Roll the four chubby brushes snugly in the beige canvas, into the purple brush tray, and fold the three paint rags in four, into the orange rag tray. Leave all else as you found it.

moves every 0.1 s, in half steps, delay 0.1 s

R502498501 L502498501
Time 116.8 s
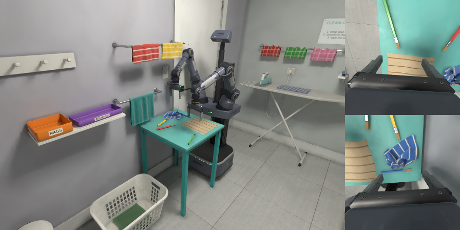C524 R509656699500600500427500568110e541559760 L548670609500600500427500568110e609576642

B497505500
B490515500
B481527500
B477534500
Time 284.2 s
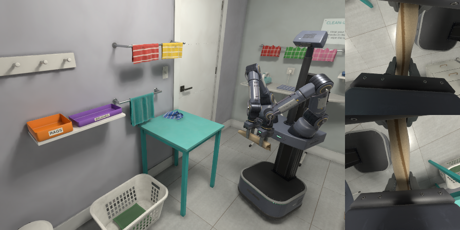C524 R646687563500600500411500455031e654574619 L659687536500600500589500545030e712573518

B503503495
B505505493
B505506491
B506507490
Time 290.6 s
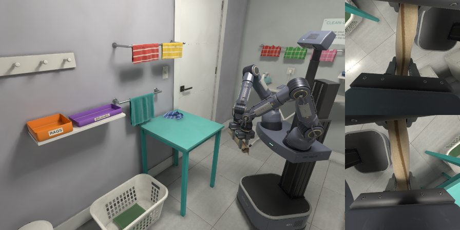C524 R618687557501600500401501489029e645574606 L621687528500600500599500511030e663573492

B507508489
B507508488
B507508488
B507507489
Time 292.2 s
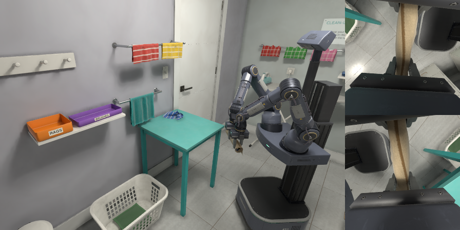C524 R611687557501600500400501498029e643575604 L612687528500600500600500502030e651573489

B506506491
B506507490
B506508489
B507508488
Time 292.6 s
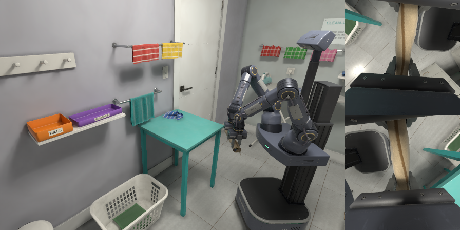C524 R609687557501600500400501500029e642574604 L609687528500600500600500500030e648573488

B507508488
B507507489
B506507489
B506507489
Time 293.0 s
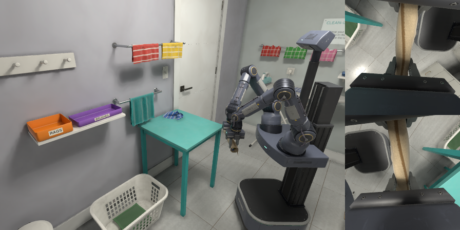C524 R606687557501600500400501504029e641574602 L605687528500600500600500496030e642573487

B506506491
B505505492
B504505493
B503504495
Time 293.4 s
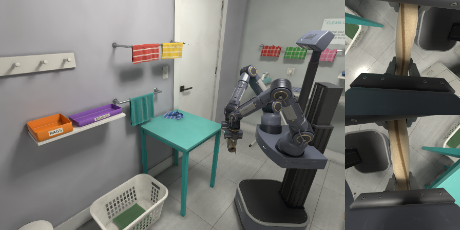C524 R604687558501600500400501507029e640574602 L602687528500600500600500493030e638573486

B502502497
hold
B500500499
B501501499
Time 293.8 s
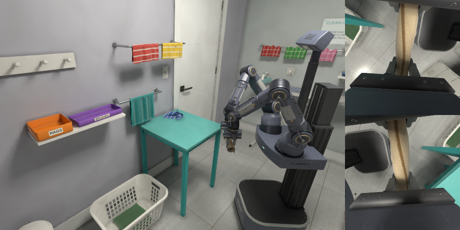C524 R603687558501600500400501508029e640574602 L601687528500600500600500493030e637573486

B501502498
B502502497
B502502496
B503503495
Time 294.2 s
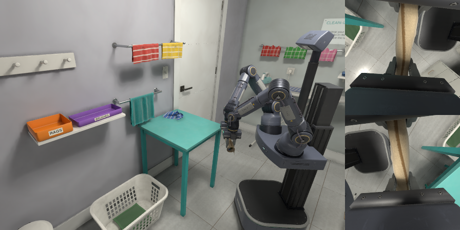C524 R603687558501600500400501508029e639574601 L600687528500600500600500492030e636573486

B503504495
B504504494
B504505493
B505505492
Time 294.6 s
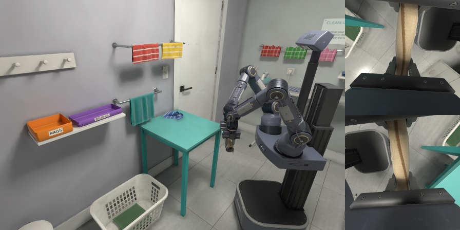C524 R602687558501600500400501510029e639575601 L599687529500600500600500490030e634573486

B505506491
B506506490
B506507489
B507507489
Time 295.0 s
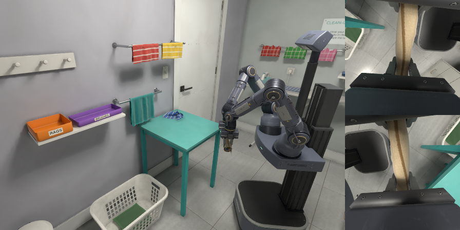C524 R599687559501600500401501513029e638574600 L595687529500600500599500487030e629573485

B507508489
B508509487
B508509486
B508509486
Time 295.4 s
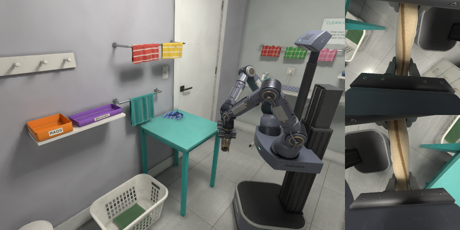C524 R597687559501600500401501516029e637575600 L592687530500600500599500484030e625573485

B508509486
B509510485
B510511484
B510511484
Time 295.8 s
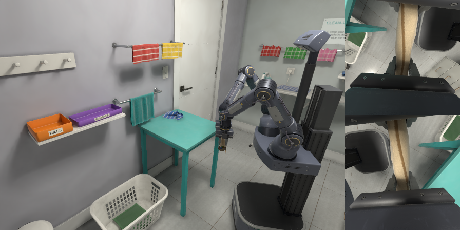C524 R593687560501600500402501521029e635574599 L587687531500600500598500480030e616573484

B510511483
B510511483
B511512482
B511512482
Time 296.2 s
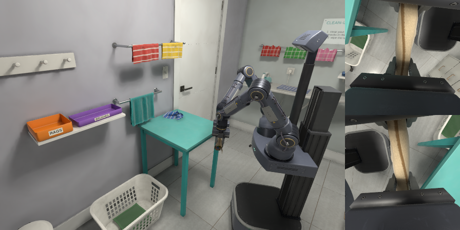C524 R589687561501600500403501525029e633574598 L582687533500600500597500475030e608573485

B511512481
B511512481
B512513481
B512513480
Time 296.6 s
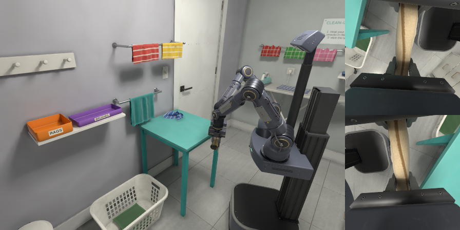C524 R585687563501600500405501531029e630574597 L576687535500600500595500469030e600573485

B512513480
B512513480
B512513480
B512513479
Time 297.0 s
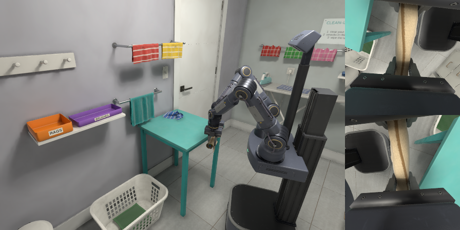C524 R581687565501600500407501536029e628574596 L570687538500600500593500464030e591573487

B512513480
B512514480
B512514480
B512513480
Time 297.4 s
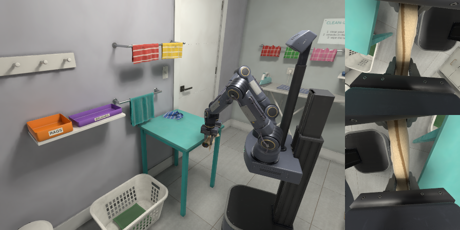C524 R576687567501600499409501542029e626574595 L564687540500600500591500458030e582573488

B513513479
B513513479
B512513480
B512513480
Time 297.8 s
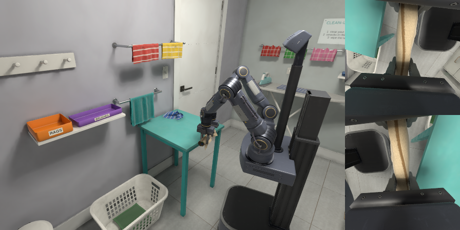C524 R573687570501600499412501547029e624574595 L559687544500600500588500453030e575573490

B511513481
B512513481
B512513481
B512513480
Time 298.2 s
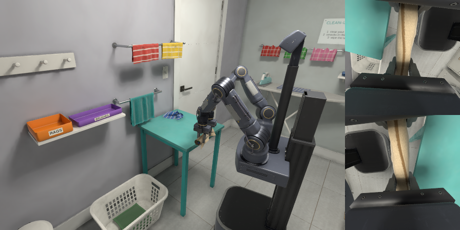C524 R569687572501600499415501552029e620574595 L553687547500600500585500448030e564573493

B510512481
B510512482
B510511483
B511511483
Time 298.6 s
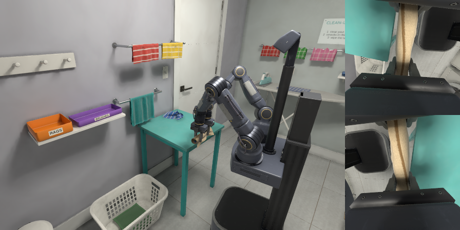C524 R565687575501600499418501557029e618574594 L548687551500600500582500443030e557573496

B510511483
B510510484
B509510485
B509510486
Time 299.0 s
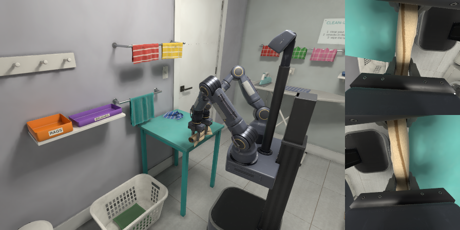C524 R562687578501600499421501561029e616574594 L544687554500600500579500439030e550573499

B508509486
B508509486
B507508487
B507508488
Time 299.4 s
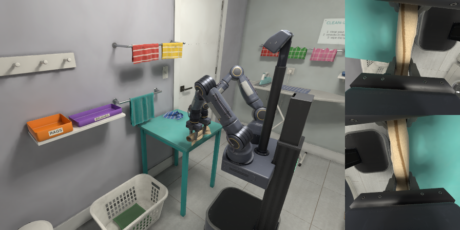C524 R560687580501600499423501564029e615574594 L541687557500600500577500436030e546573501

B507507489
B507507489
B506507490
B505506491
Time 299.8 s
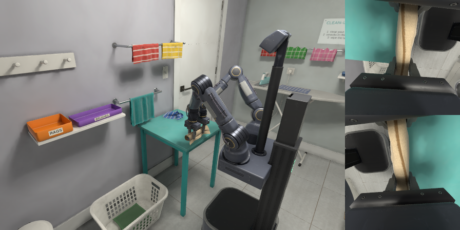C524 R558687582501600499425501567029e613574594 L538687560500600500575500433030e541573504

B505505492
B504505493
B504505493
B503504494
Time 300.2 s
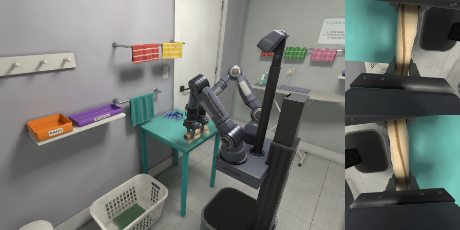C524 R557687583501600499427501569029e612574594 L536687562500600500573500431030e537573506

B503503495
B503503496
B502502497
hold
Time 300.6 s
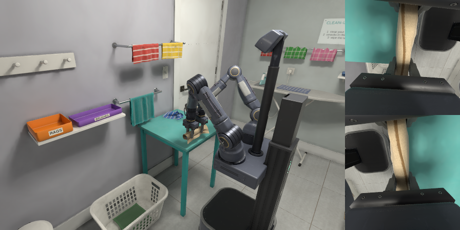C524 R556687584501600499428501570029e612574594 L535687563500600500572500431030e536573507

B501501499
hold
hold
hold
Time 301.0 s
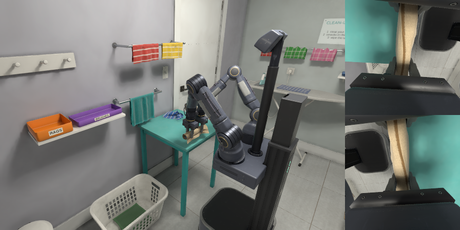C524 R555687584501600499428501570029e611575594 L535687563500600500572500430030e535573507

B500502500
hold
R501498498502500501500 B500503500
B500504500
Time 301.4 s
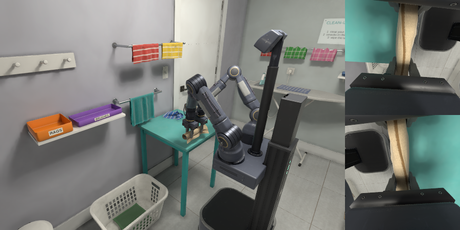C524 R555687584501600499428501570029e611574594 L534687563500600500572500430030e534573507

B500505500
B500505500
B501505500
B501506500
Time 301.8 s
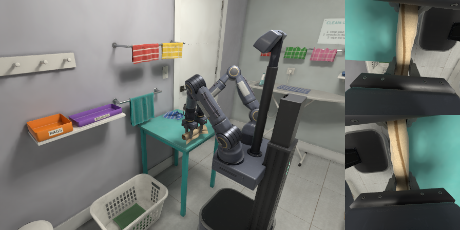C524 R554687582500600500428500570029e610574592 L533687561500600500572500430030e533573506

B501507500
B500508500
B500508500
B500508500
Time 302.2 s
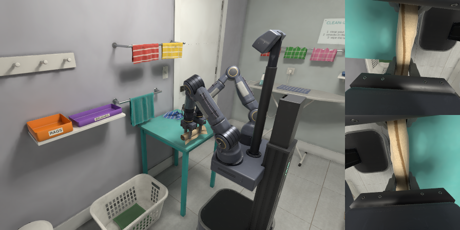C524 R551687580500600500428500570029e607574590 L531687559500600500572500430030e531573503

B501508500
B501509500
B501510500
B501510500
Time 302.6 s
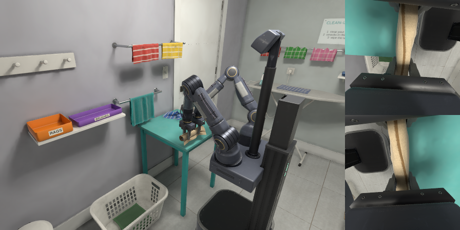C524 R549687578500600500429500570029e604574587 L528687557500600500572500430030e528573501

B501510500
B501511500
B500511500
B500511500
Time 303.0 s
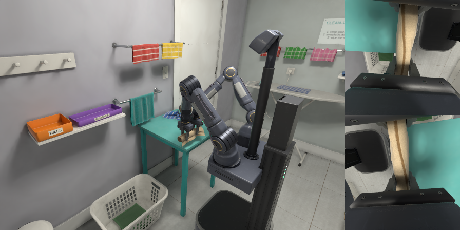C524 R545687575500600500429500570029e601574584 L524687554500600500572500430030e524573498

B501511500
B501511500
B501511500
B501511500
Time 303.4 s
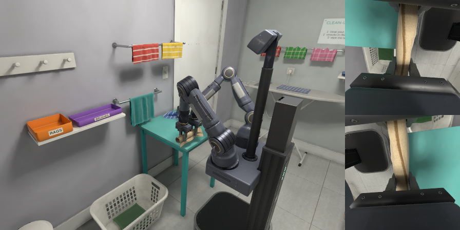C524 R542687571500600500429500570029e597574581 L521687550500600500572500430030e521573494

B501511500
B501511500
B501511500
B501511500
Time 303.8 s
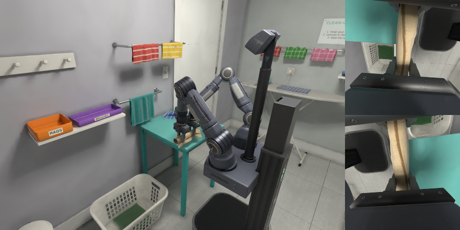C524 R539687569500600500429500570029e595574579 L518687548500600500572500430030e518573492

B501510500
B500510500
B500510500
B501510500
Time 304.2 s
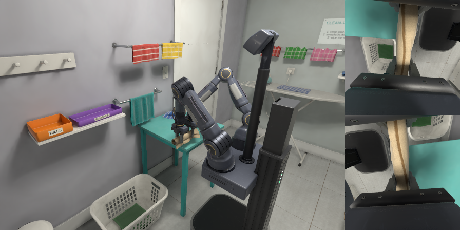C524 R535687566500600500429500570029e591574576 L515687545500600500572500430030e515573489

B501510500
R502500501500498500506 B501510500
B501509500
B501508500
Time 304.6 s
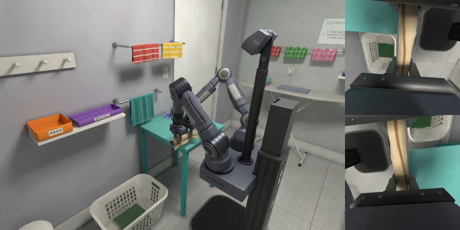C524 R532687562500600500428500570028e588574572 L511687541500600500572500430030e511573485

B500507500
B500507500
B500507500
B501506500
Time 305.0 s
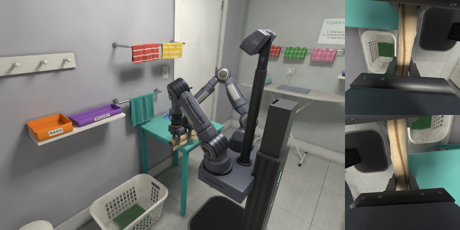C524 R530687560500600500428500570028e585574570 L509687539500600500572500430030e509573483

B501506500
B500505500
B500505499
B500504500
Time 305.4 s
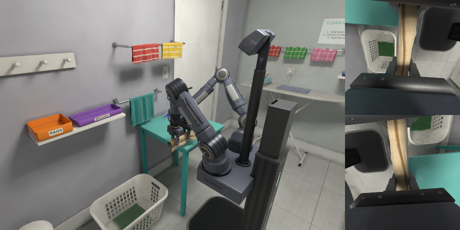C524 R528687559500600500428501570028e584574569 L507687538500600500572500430030e508573482

hold
B500502500
hold
hold
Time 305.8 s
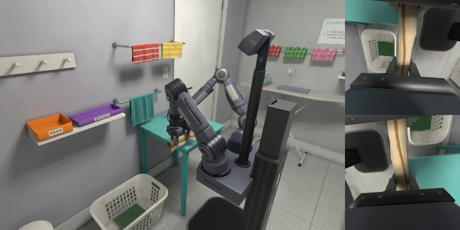C524 R527687558500600500428501570028e583574568 L507687537500600500572500430030e507573481

hold
B500501500
hold
B501502500
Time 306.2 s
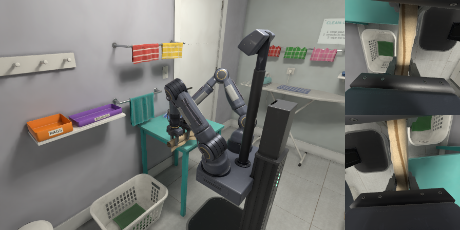C524 R527687558500600500428501570028e583574568 L506687537500600500571500430030e507573481

B501503500
B500504500
B500504500
B500505500
